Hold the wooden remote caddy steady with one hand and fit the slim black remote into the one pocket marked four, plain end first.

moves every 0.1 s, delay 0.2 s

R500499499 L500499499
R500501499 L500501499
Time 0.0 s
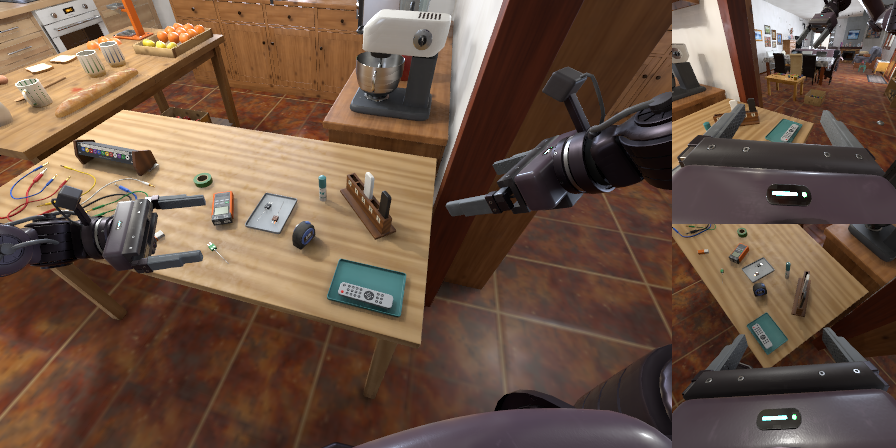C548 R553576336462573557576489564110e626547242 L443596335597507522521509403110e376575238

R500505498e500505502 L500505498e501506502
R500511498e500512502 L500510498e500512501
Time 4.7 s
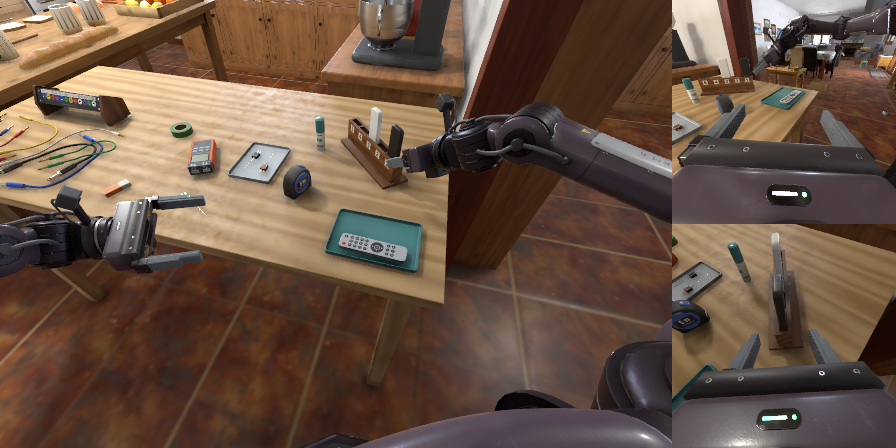C548 R540604393466562571591500542070e616558289 L443596335597507522521509403110e376575238

R500498498
hold
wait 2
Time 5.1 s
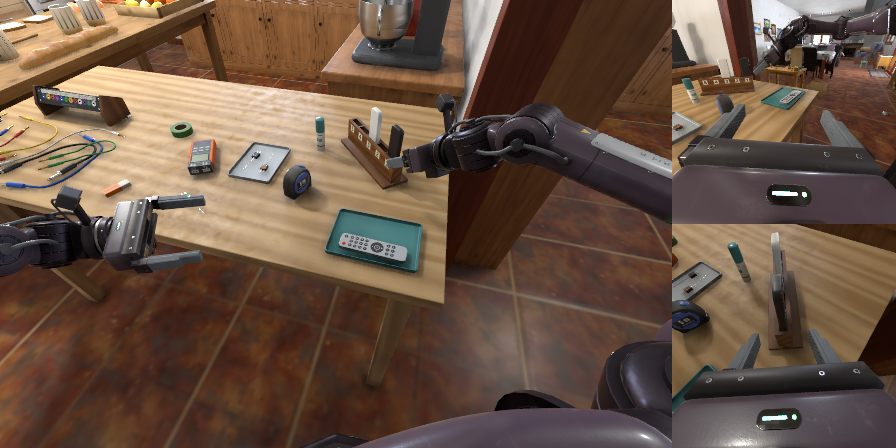C548 R540603393466562571591500542070e616558289 L443596335597507522521509403110e376575238

R497505504
R494511509
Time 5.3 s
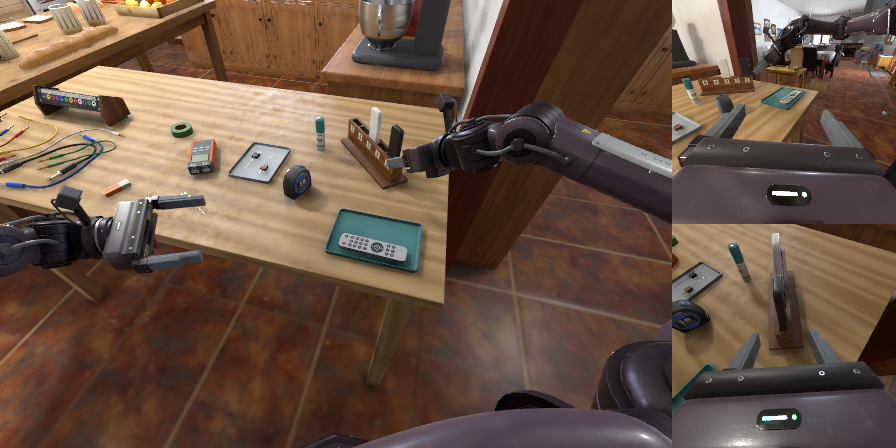C548 R540603393466562571591500542070e616558289 L443596335597507522521509403110e376575238

R492517514
R491520517e487507518
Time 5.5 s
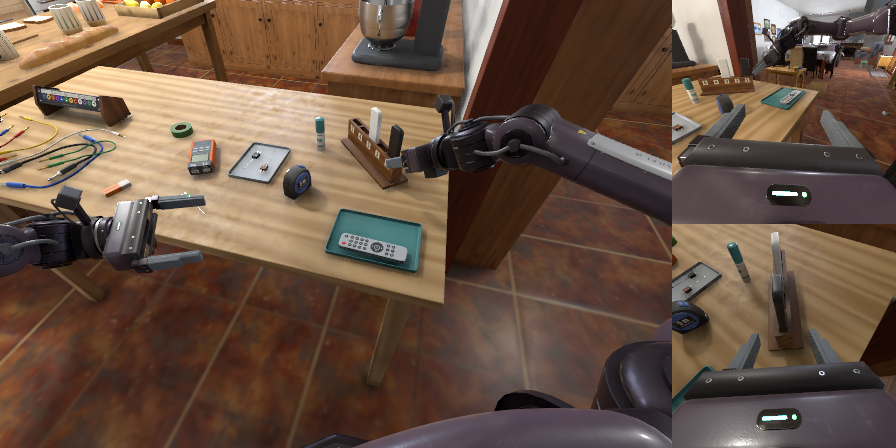C548 R539606395466562571591500542070e615559291 L443596335597507522521509403110e376576238

R491521518e487509517
R491518517501500500476e486511516
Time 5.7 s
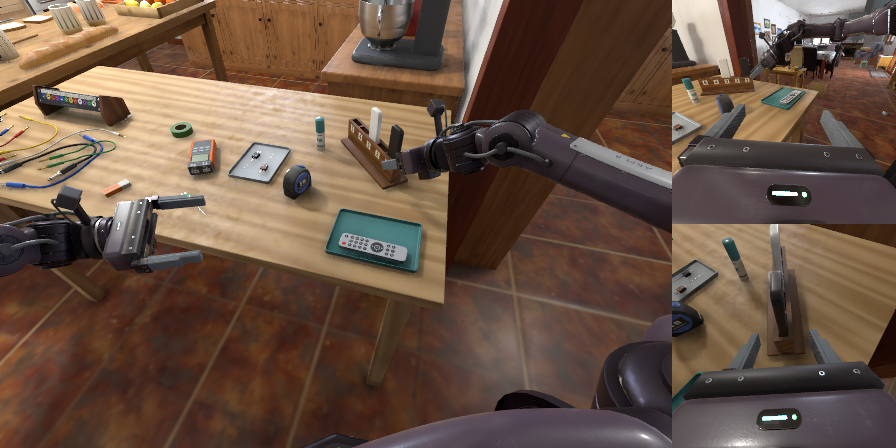C548 R537611399466562571591500542070e612561294 L443596335597507522521509403110e376575238

R493517512
R495511509
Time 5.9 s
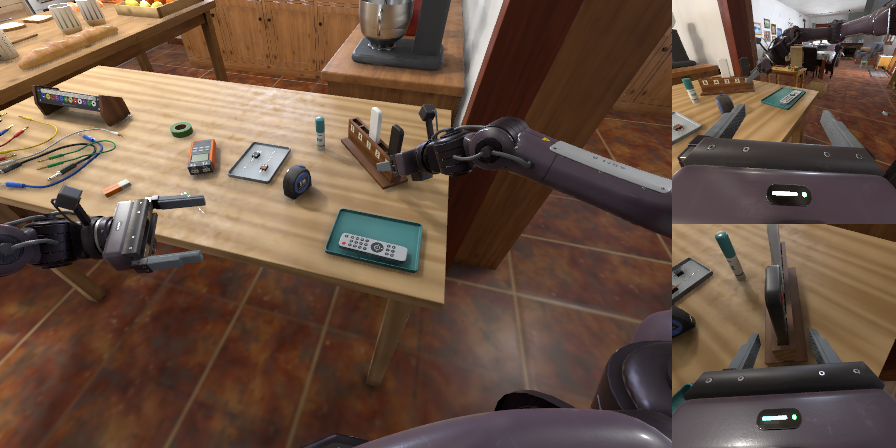C548 R536614402466562571591500542070e611562296 L443596335597507522521509403110e377575238

R497505504
hold
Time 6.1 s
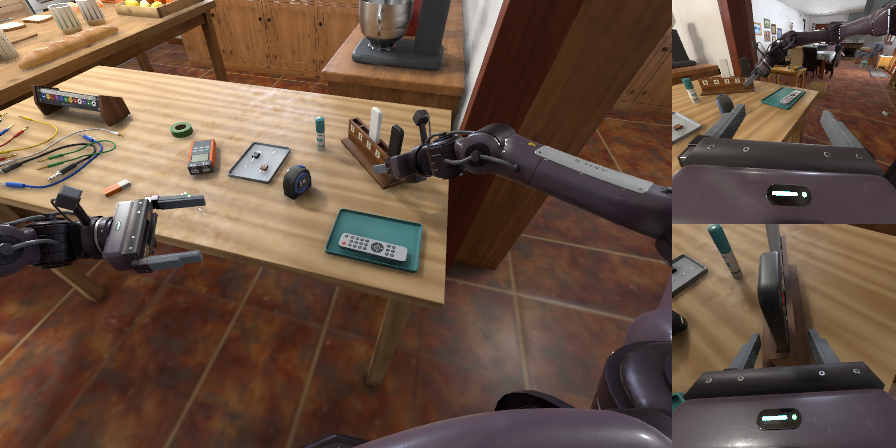C548 R534618405466561571591500543054e608565299 L443596334597507522521509403110e376575237

R500499499
R500499499500500500460
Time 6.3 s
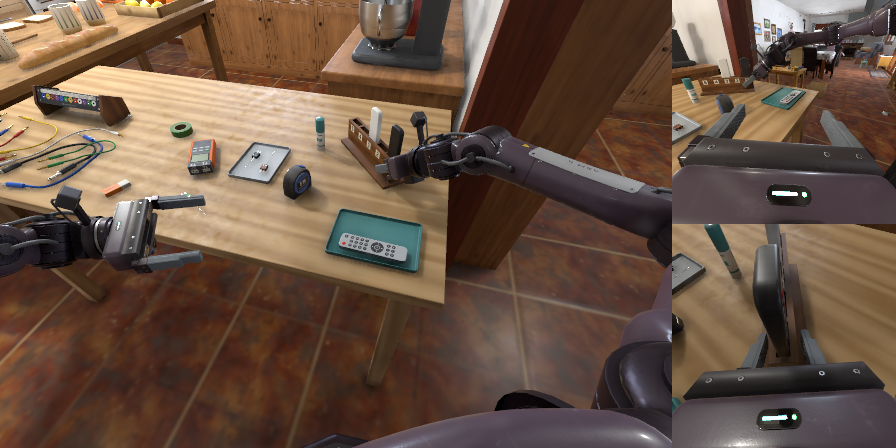C548 R534618406466561571591500542046e607565300 L443596334597507522521509403110e376575237

R500499499500500500460
R500499499500500500467
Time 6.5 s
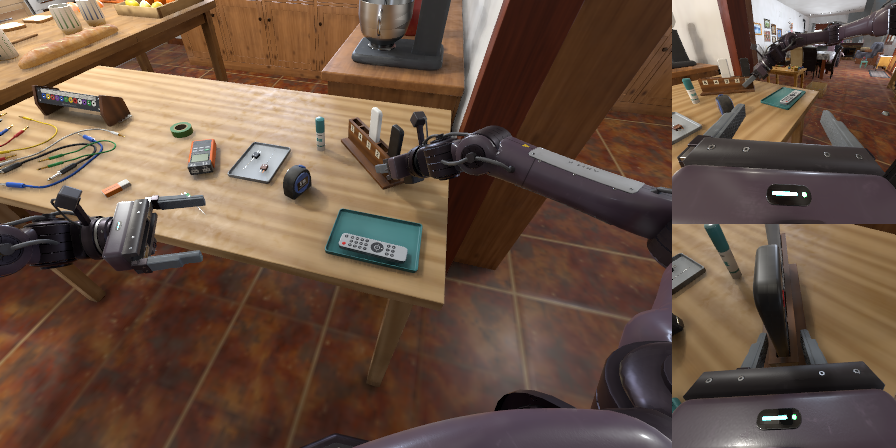C548 R534618406466561571591500542033e607565300 L443596334597507522521509403110e376575237

hold
hold
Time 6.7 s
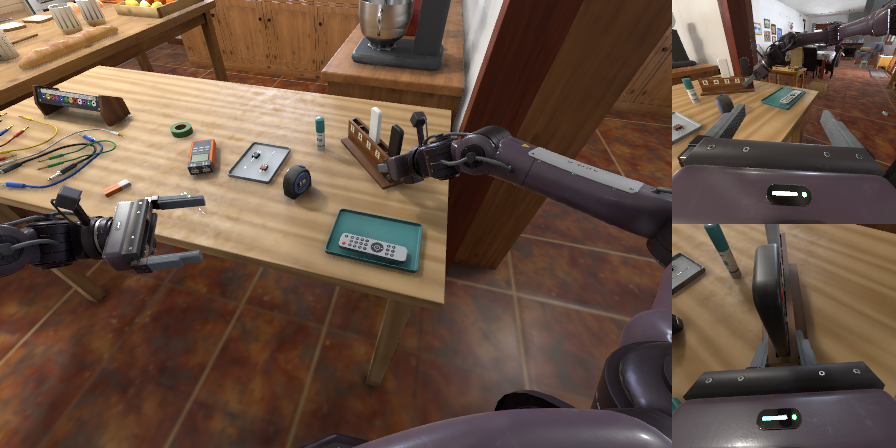C548 R534618406467562571591500542030e607565300 L443596334597507522521509403110e376575237

hold
R496498489500498500500 L510499504499498502491
R492497478500495500500 L521500510497496505474
R488497468500492500500 L532501515495494508500
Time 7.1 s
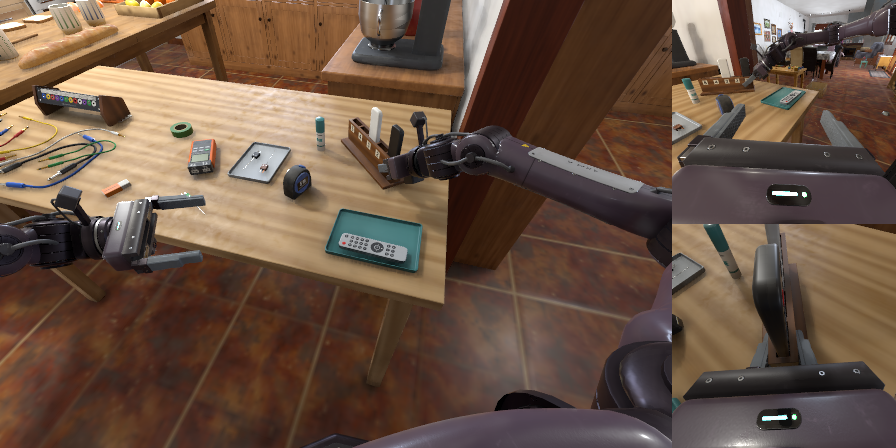C548 R533618404466562571590500543030e608565299 L445596335597508523522509403110e377576238

R486497464500491500500 L541502520494492510462
R487498469500492500500 L546502523494491511500
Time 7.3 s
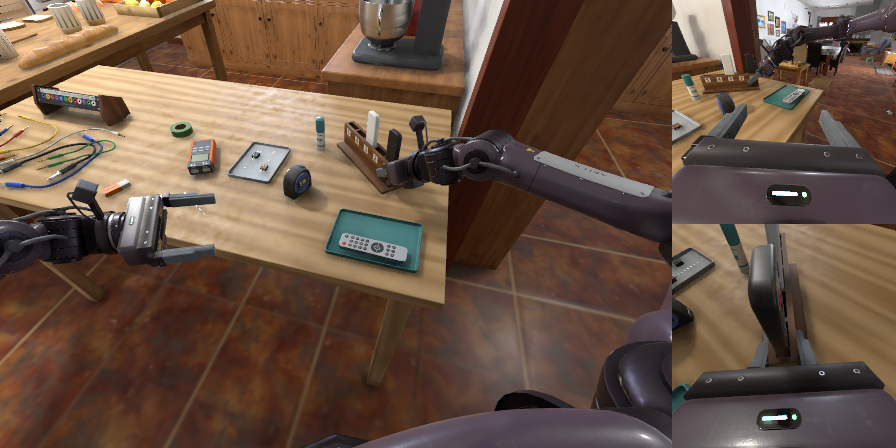C548 R531618398462562569588500548030e611564296 L452596339595515526526506404091e378576240

R491499479500495500500 L547501524494491511473
R496499489500497500500 L547502524493491511500
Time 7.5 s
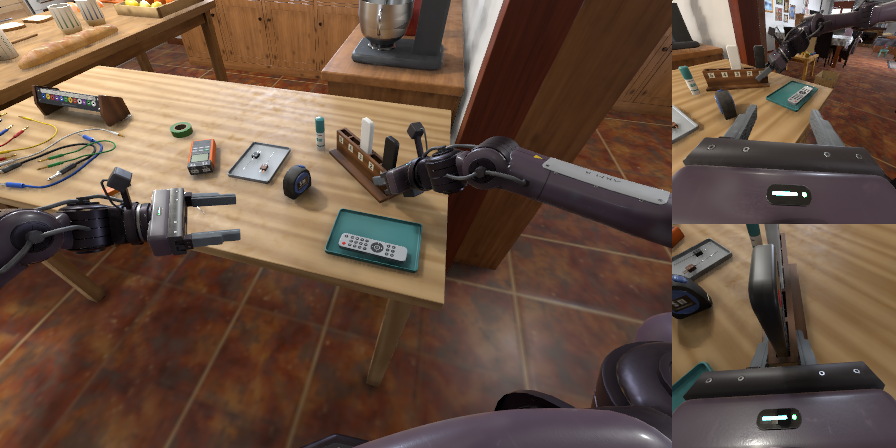C548 R528618391458562567585500553030e612563294 L462597344592524531531504405067e380577245

R499499496 L547502524493491511479
L546502524493491511500
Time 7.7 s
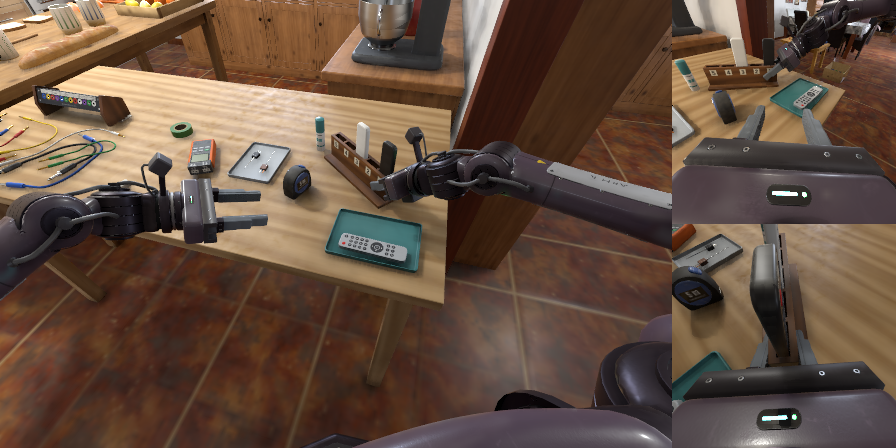C548 R527618388457562566583500555030e613562293 L472597350587533536537502407049e384577252

R500499499500500500500 L546503523493491511488
L546504523493491511500
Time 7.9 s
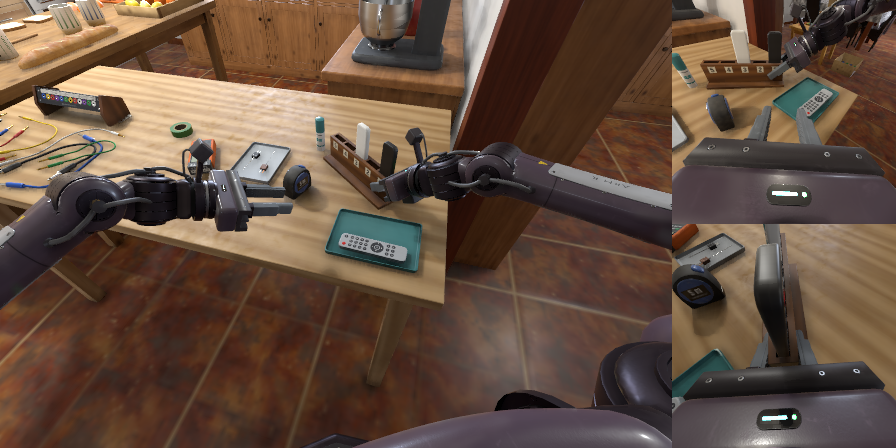C548 R527618388456561566583500556030e613562293 L483598355582542539543500410033e389576261

L545506523494491511500
L543509523495493509500
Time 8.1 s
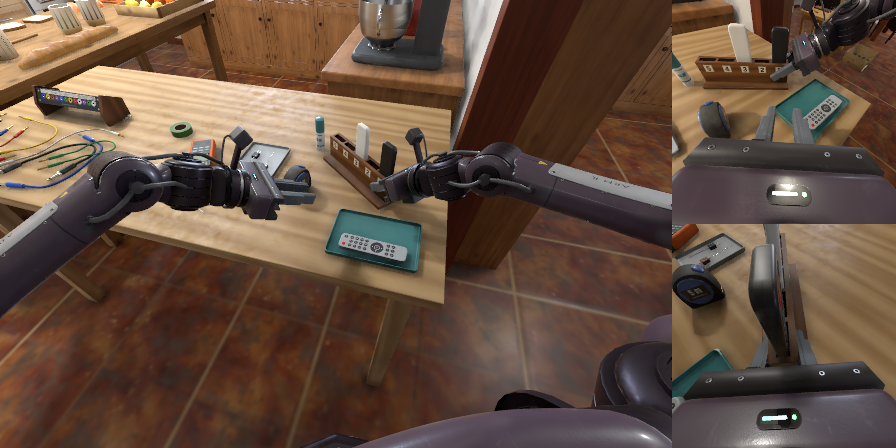C548 R527618388456561566583500556030e613562293 L490599359577548541547500412024e393574265

L538512522496495507500
R499499498 L527513516498497504500
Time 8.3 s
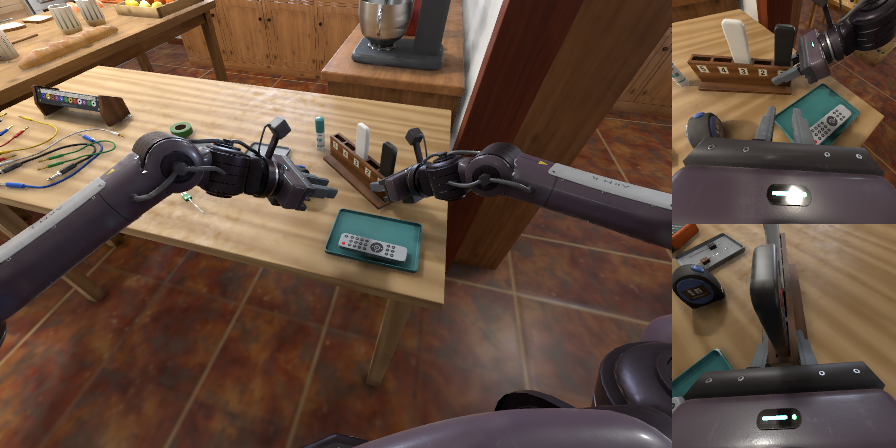C548 R526618388456561566583500555030e613562293 L502601365570557543553499415024e406570278

L516512509
L506507504
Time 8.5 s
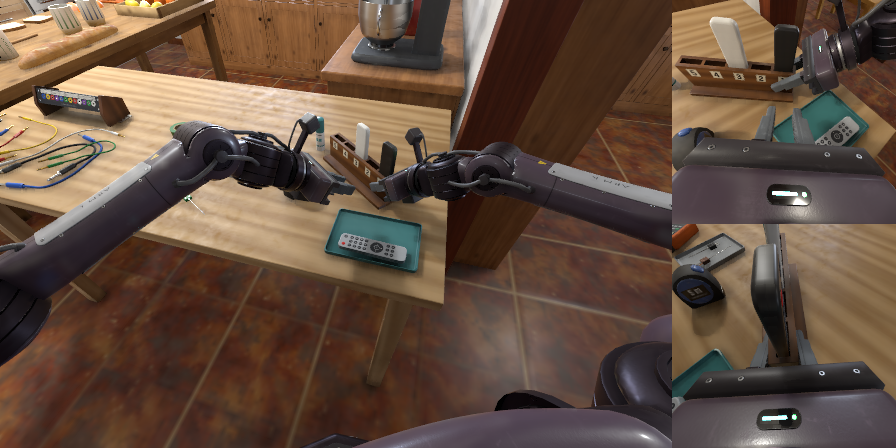C548 R526618388456562566583500556030e613562292 L509604369567560544555500416024e414569282

hold
hold
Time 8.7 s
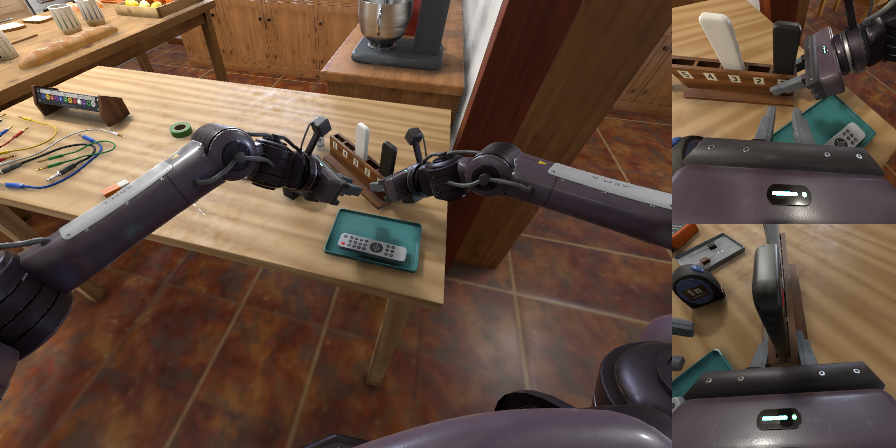C548 R526618388456562566583500555030e613562292 L511606371567560544555500417024e416569283

hold
hold
hold
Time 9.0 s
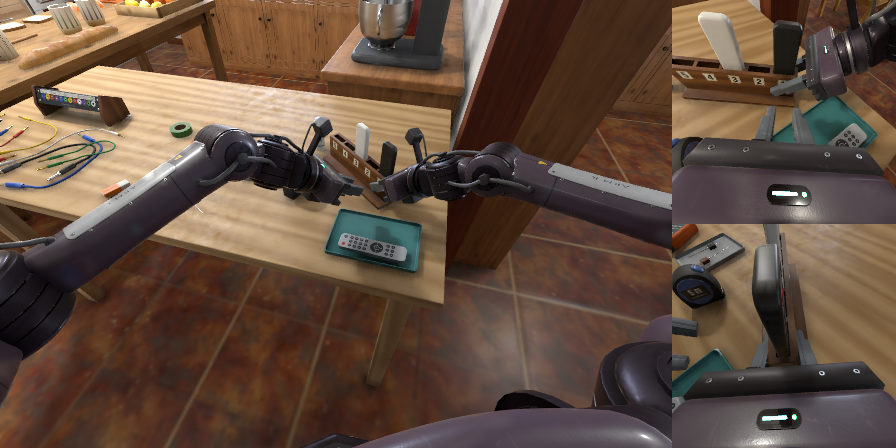C548 R526618388456562566583500555030e613562293 L511606371567560544555500417024e416569283

L499498497
hold
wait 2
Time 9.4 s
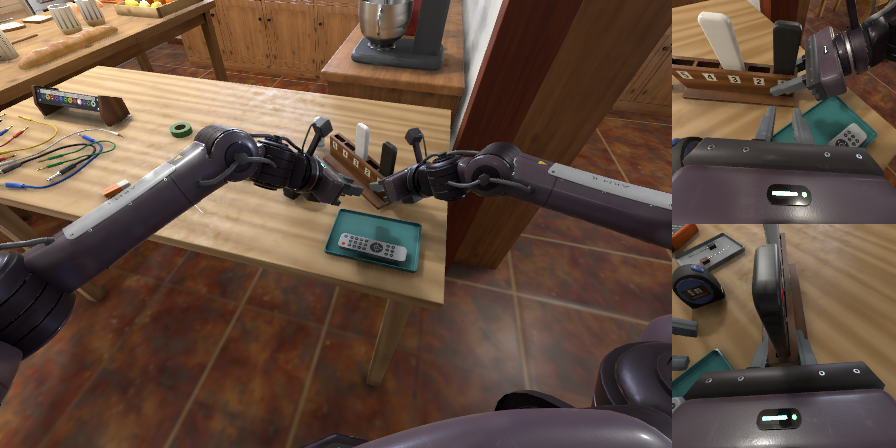C548 R526618388456562566583500555030e613562293 L511606370567560544555500417024e416569283

R500499499500500500525
hold
hold
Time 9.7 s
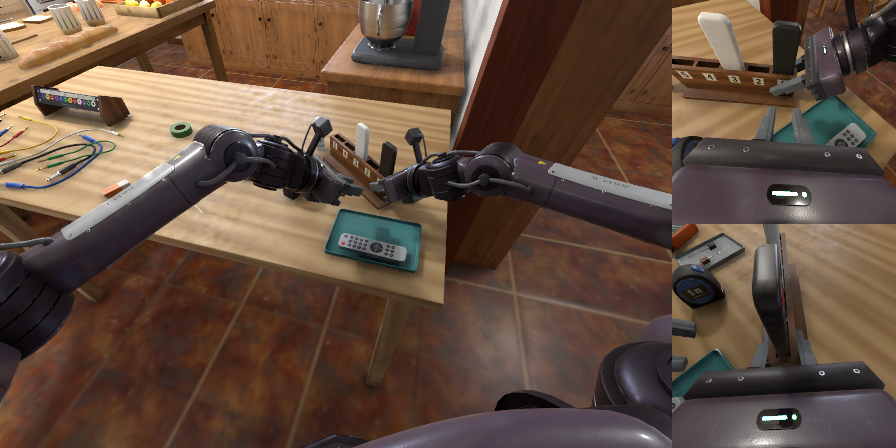C548 R526618388456562566583500555030e613562293 L511606370567560544555500417024e416569283

hold
hold
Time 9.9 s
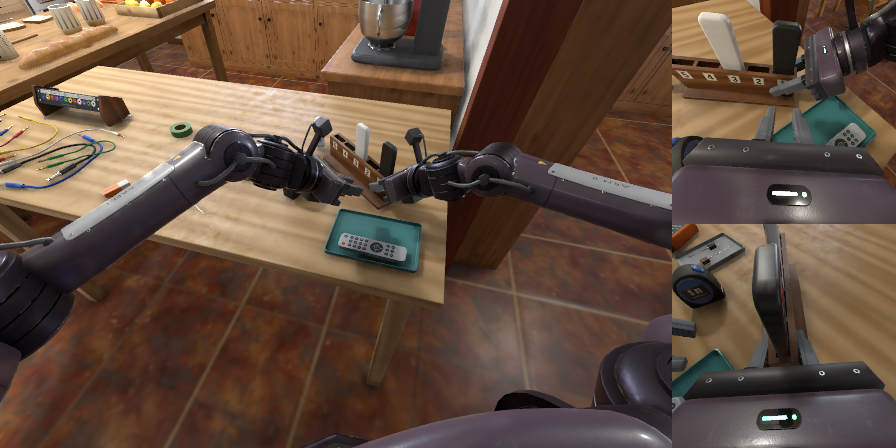C548 R526618388456562566583500555048e613562293 L511606370567560544555500417024e416569283

hold
R500494497 L500500499
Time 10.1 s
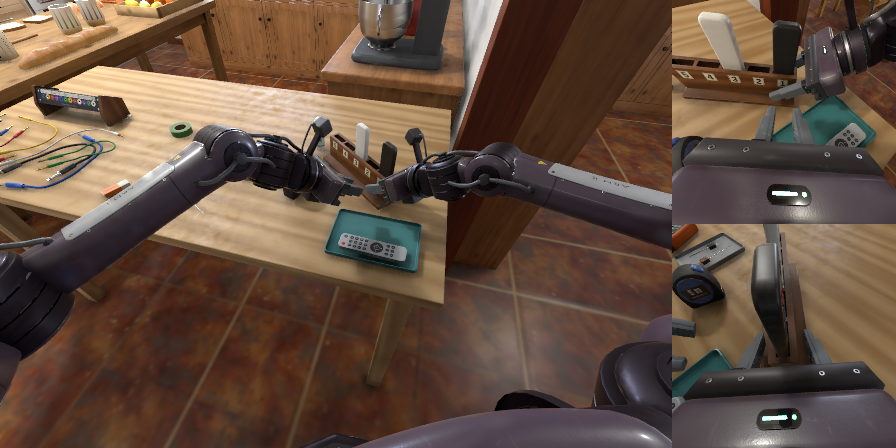C548 R526618388456562566583500555055e613562293 L511606370567560544555500417024e416569283

R502486495498500498500 L502501500
R504476492495500497500 L503502501
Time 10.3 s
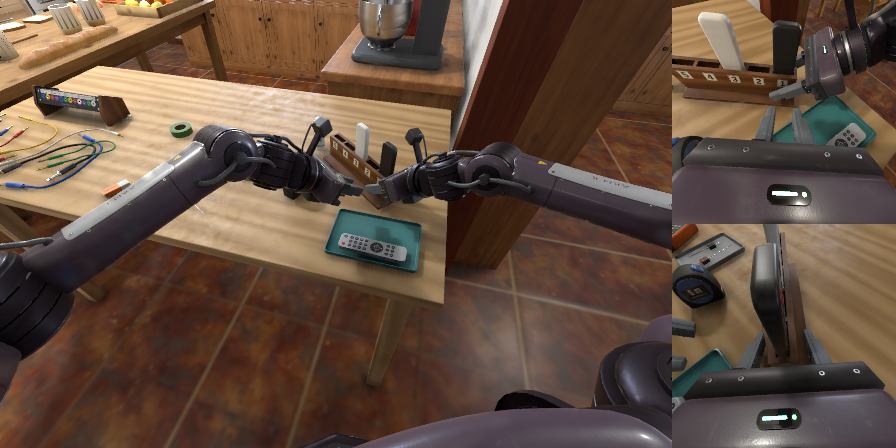C548 R526618388456562566583500555055e613562292 L511606371567560544555500417024e416569283

R506467489494500496500 L504503502
R508459487494500495500 L505505502
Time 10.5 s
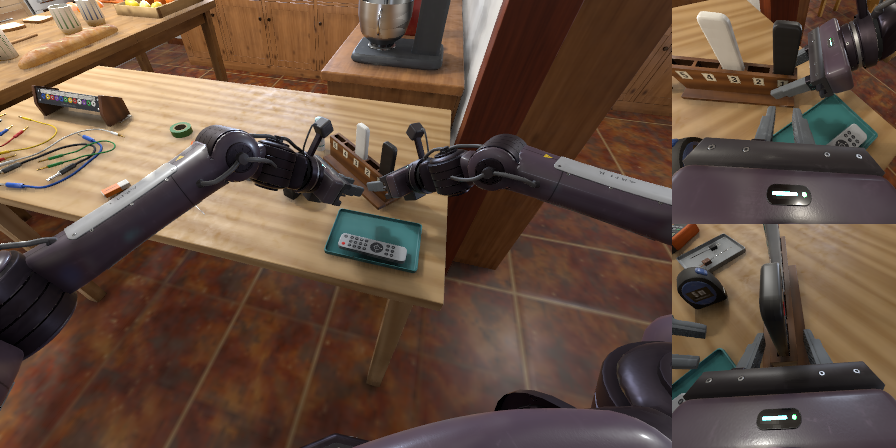C548 R527613386458565563583500555055e613560292 L512606371567560544555500417024e417569283

R509453486494500496500 L506505503
R508453486496500498500 L506505503
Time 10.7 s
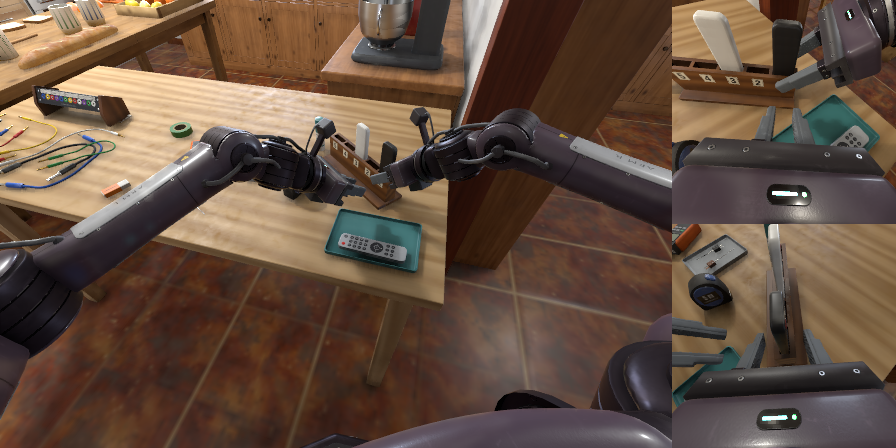C548 R529607385459568561583500555055e613559292 L513607372567560544555500417024e418569283

R507458487 L505504502
R505467490 L503503501
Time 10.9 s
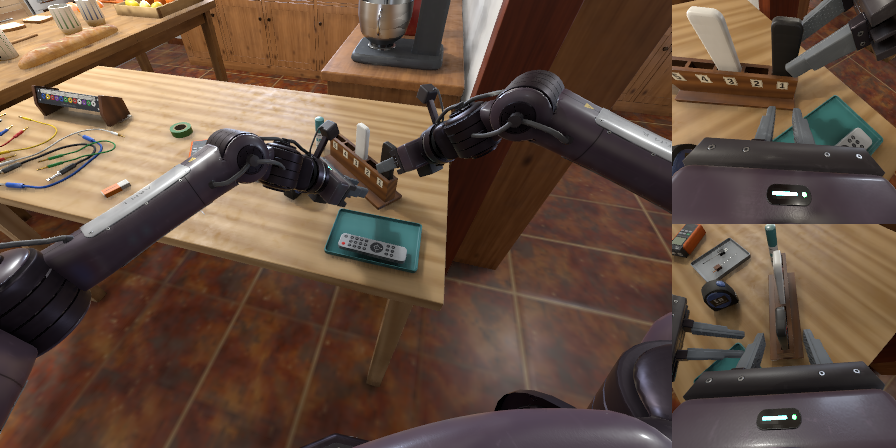C548 R531594381461571558583500555055e614556292 L515609373567560544555500417024e420570284

R503477493 L502501500
R501486496 L501501500
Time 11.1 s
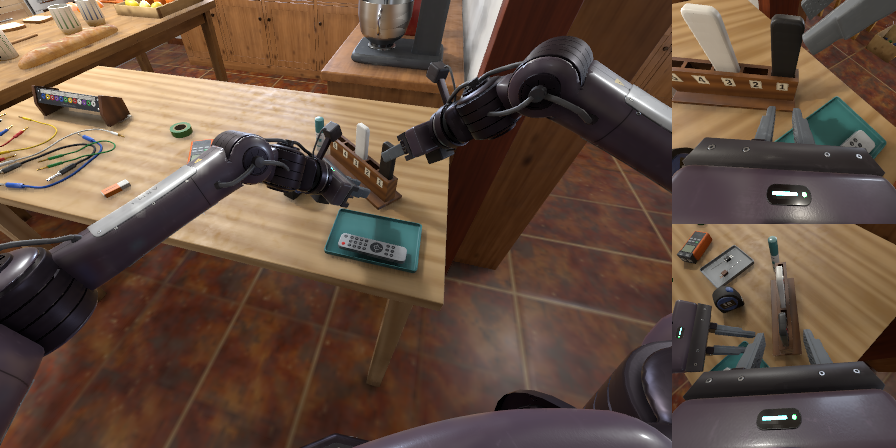C548 R533587379461571558583500555055e614555292 L515610374567560544555500417024e421570285

hold
hold
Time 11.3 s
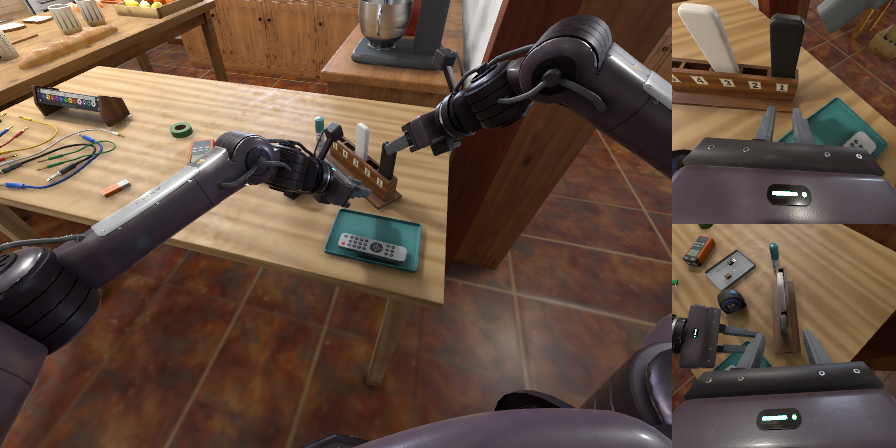C548 R533584378461572558583500555055e614554292 L516610374567560544555500417024e422570285

hold
R500499498
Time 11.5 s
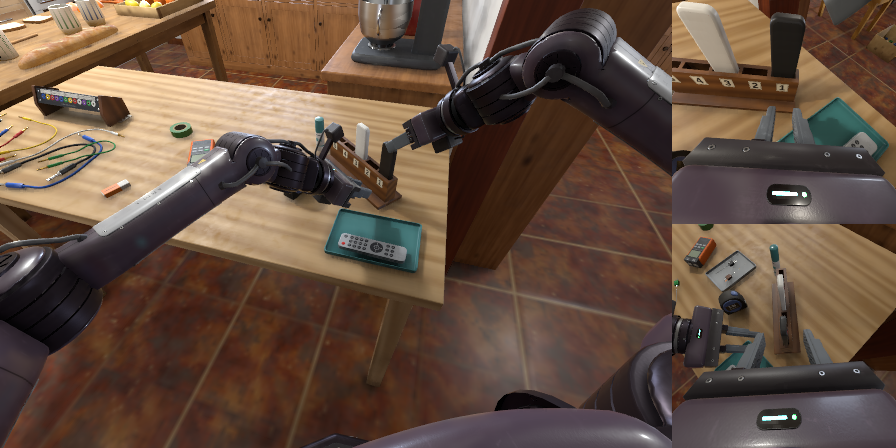C548 R533583378461572558583500555055e614554292 L516610374567560544555500417024e422570285

hold
R498501500 L503502501
R495506504 L509508505
R493512509 L514514508
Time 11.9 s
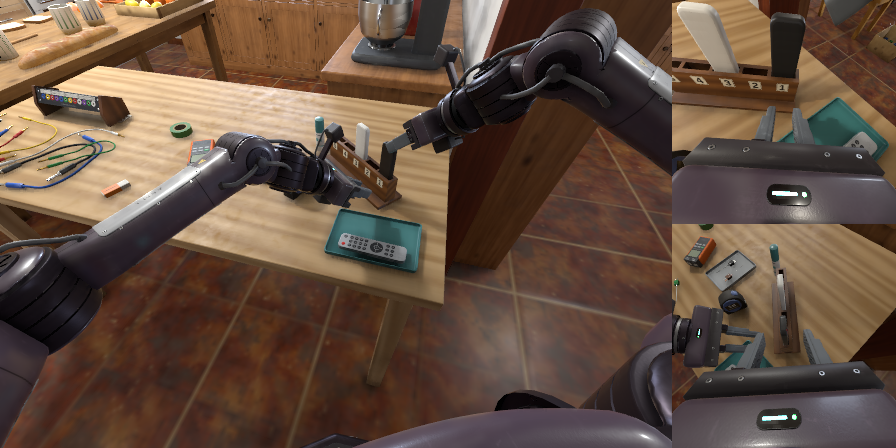C548 R533583378461572558583500555055e614554292 L516610374567560544555500417024e423570285

R492515512 L516517510
R491515511 L514516508
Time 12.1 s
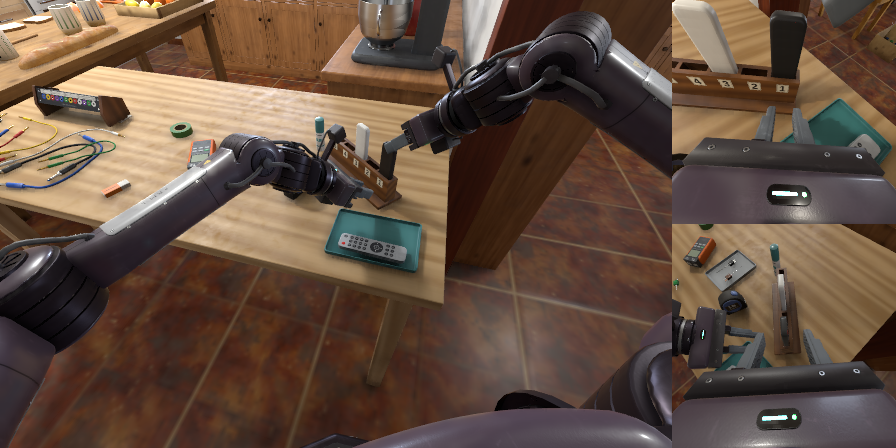C548 R532585380461572558583500555055e613555294 L519613376567560544555500417024e427571286

R492513509 L508512504
R493509507500500500471e494500508 L503509501
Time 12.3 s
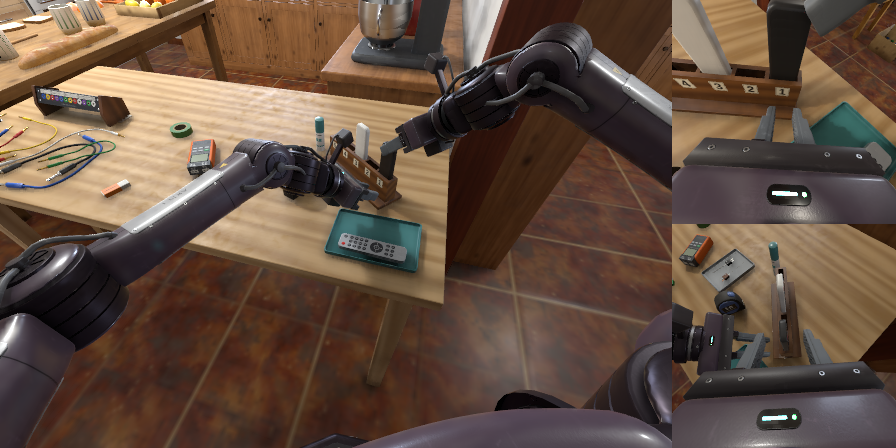C548 R530589383461572558583501555055e611556296 L522617378567560544555500417024e432571287

R493508506 L501509500
R495505504 L501507499
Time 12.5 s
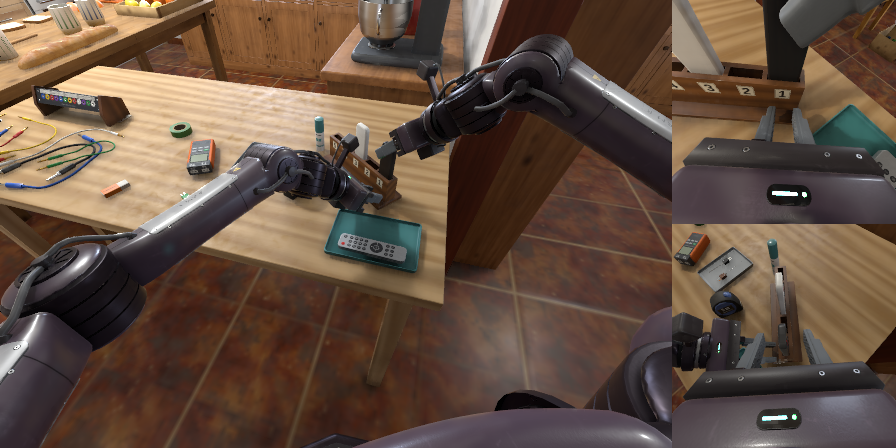C548 R528592385461572558583501555055e610557297 L524620379567560544555500417024e434572287

hold
hold
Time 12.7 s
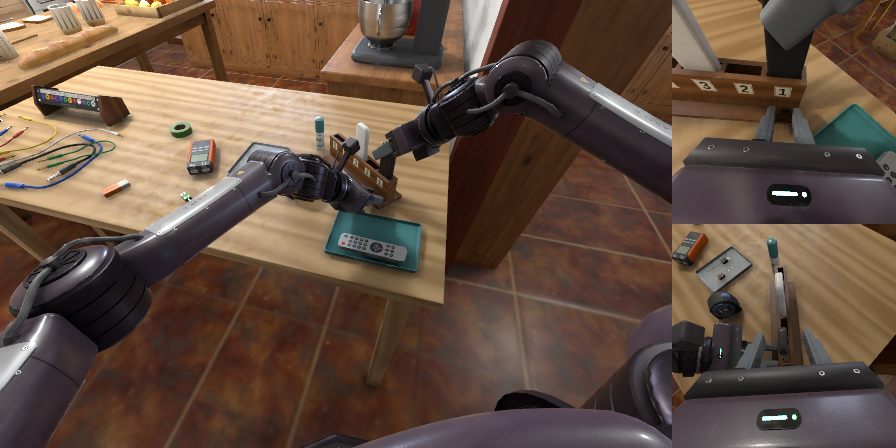C548 R528593386461572558583501555055e609556298 L524621380567560544555500417024e434572287

hold
R500499500500500499469
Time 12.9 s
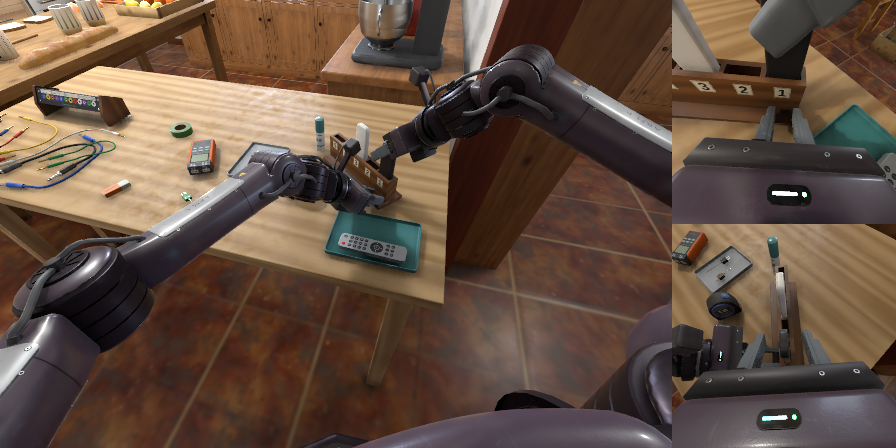C548 R527594387461572558583501555038e609557299 L525621380567559544555500417024e435573287

hold
hold
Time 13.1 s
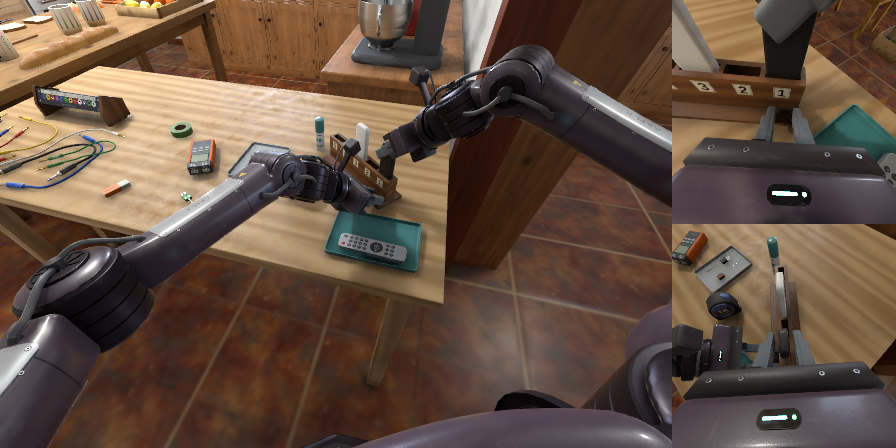C548 R527594387461572558583501555020e609557299 L525621380567559545555500417024e434573287

hold
hold
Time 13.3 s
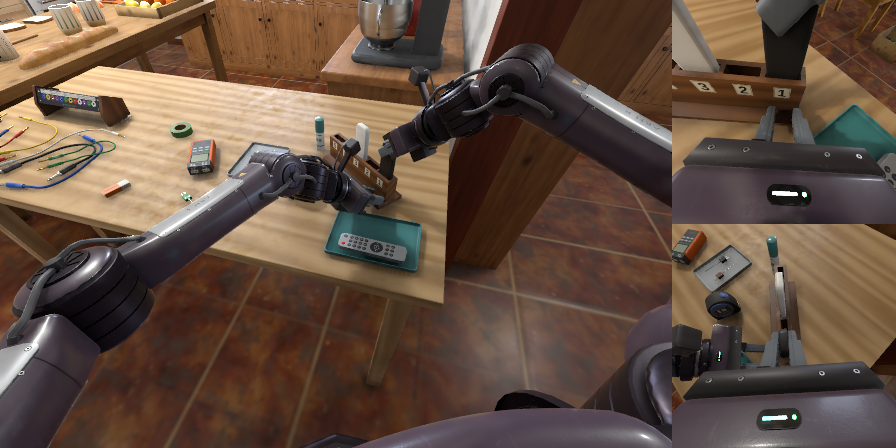C548 R527594387462572558583500555011e609557299 L525621380567559545555500417024e435573287

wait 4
R498498499
hold
hold
R500499499
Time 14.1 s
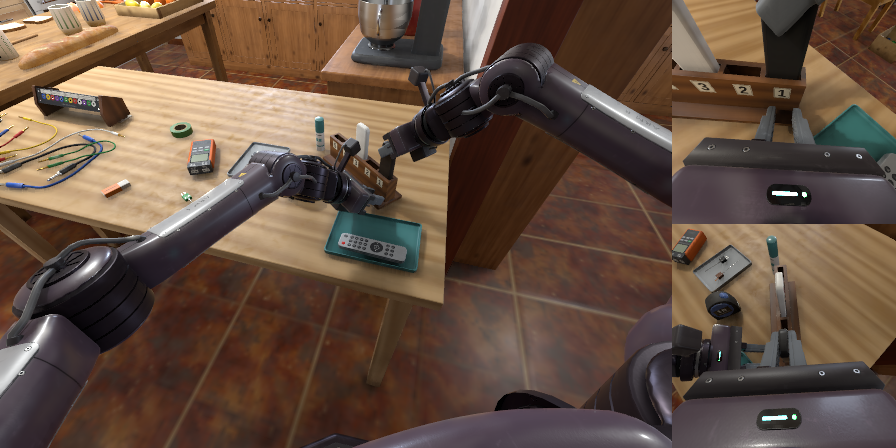C548 R527594387462572558583500555011e608557299 L525621380567559545555500417024e434573287

R500498499
R500489499
R499478499
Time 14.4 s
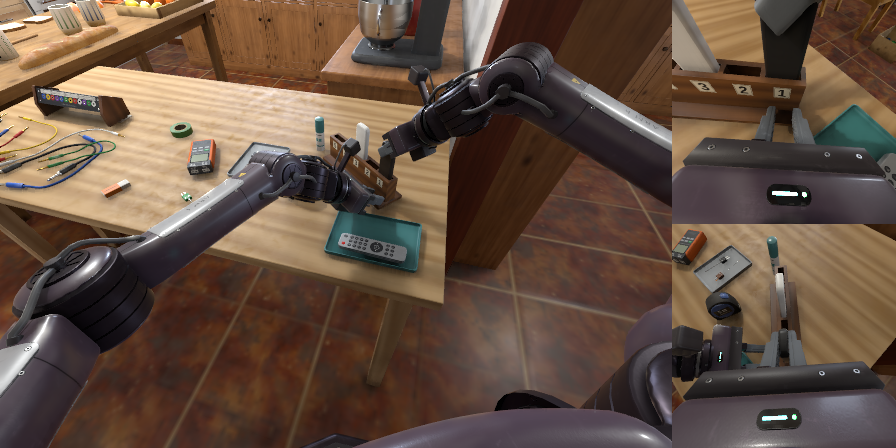C548 R527594387462572558583500555011e609557299 L525621380567559545555500417024e435573287

R499468499
R499460499
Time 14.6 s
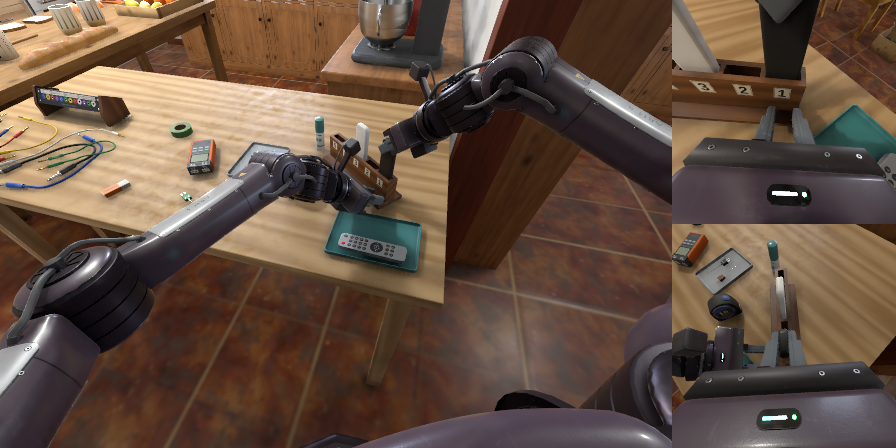C548 R527591387462572558583500555011e608556299 L525621380567559545555500417024e434573287

R500456499
R499456500
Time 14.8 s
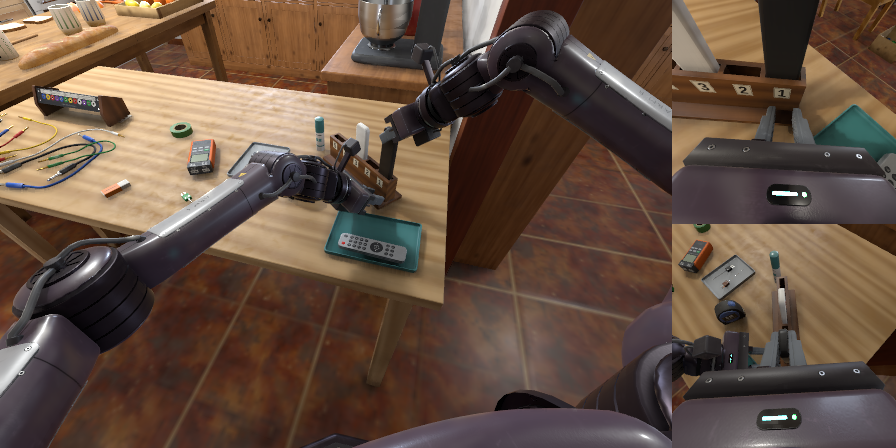C548 R527583387461572558583500556011e607555301 L525621380567559545555500417024e434573287

R496457503e486484513
R493458508e485477512
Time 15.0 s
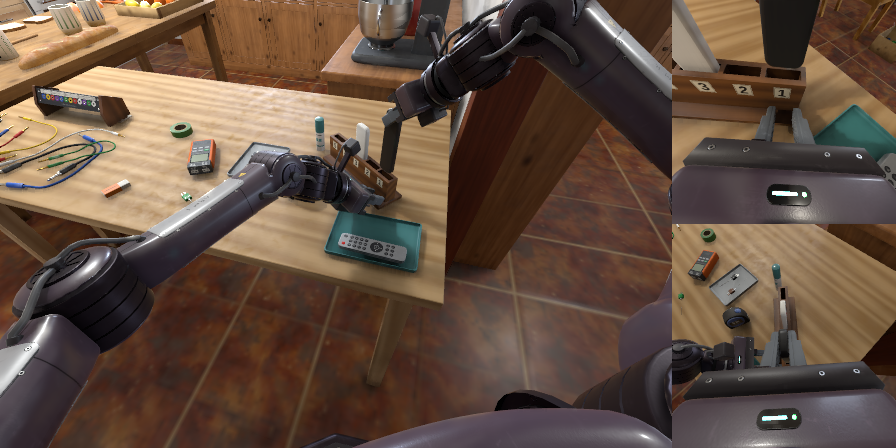C548 R527571387461572558583500556011e604552304 L525621380567559545555500417024e434573287

R488466514e482474512
R484475521e478475513
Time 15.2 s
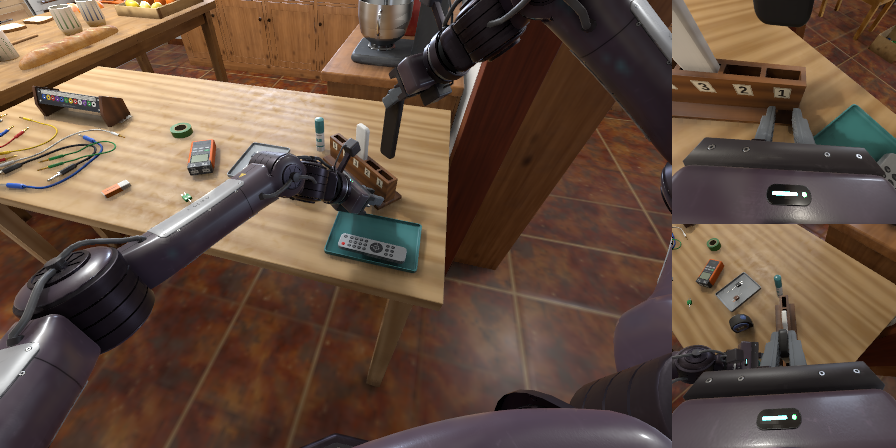C548 R526563389461572557583500556011e601547307 L525621380567559545555500417024e435573287

R478486531e472476515
R474494538e466480517
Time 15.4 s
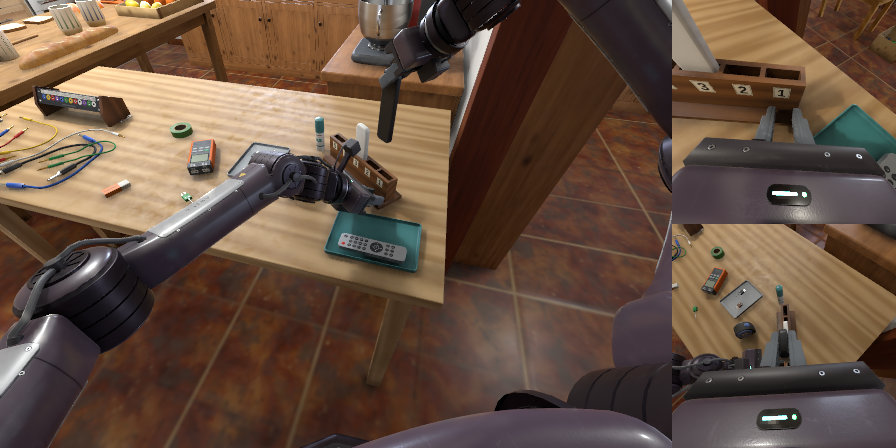C548 R522557394461572557583500556011e596541310 L525621380567559545555500417024e435573287

R473498539
R474499536
